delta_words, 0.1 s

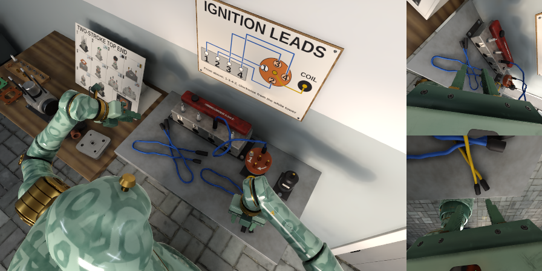R 120 865 174, -8 98 -19, 92 0 -39, 51. L -258 742 511, 55 77 32, 83 -56 -9, 34. Base. Camera 948, -1 86 51, 100 1 0

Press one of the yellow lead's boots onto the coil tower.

R left 3 down 25 near 4 L right 0 B500500500
